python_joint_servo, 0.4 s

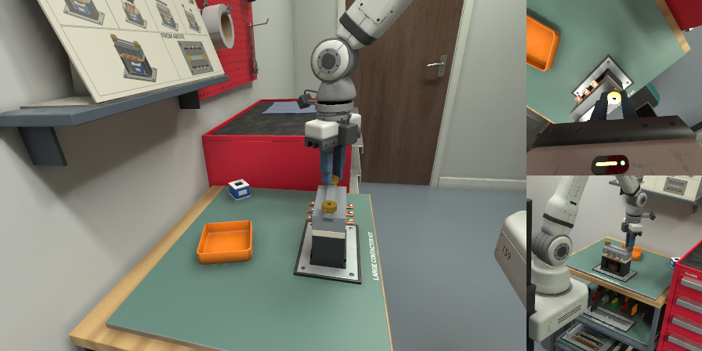R joints 12 16 121 0 42 -156, 476 -86 954, -1 0 -100, -58 -82 1, 23. Torso joints 483. Base. Camera 429 458 1199, 31 -86 -40, -95 -31 -7
arm.servo_j([0.202, 0.287, 2.118, -0.005, 0.742, -2.724])
arm.gripper.move(0.023)
torso.move(0.483)
base.move(0.000, 0.000, 0.000)

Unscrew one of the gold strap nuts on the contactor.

arm.gripper.move(0.034)
